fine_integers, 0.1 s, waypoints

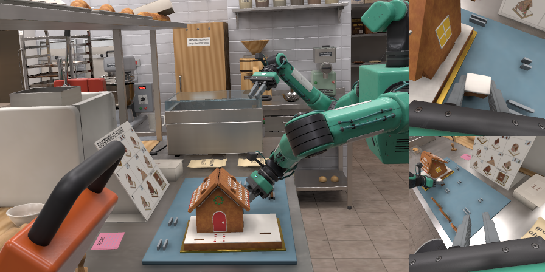R 530 -351 328, 46 67 -58, 82 -57 0, 22. L 583 199 45, 72 18 -67, 25 -97 0, 37. Base. Camera 493 1798 582, 11 -98 -19, -99 -11 -5
52993,-35136,32810,-21842,-11518,-11297,2164,58347,19878,4538,-27607,-3502,-12279,3727,0,0,0

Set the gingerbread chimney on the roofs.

52975,-35203,32809,-21833,-11436,-11278,2223,58314,19837,5661,-27556,-3458,-12237,46,-15,-36,-1
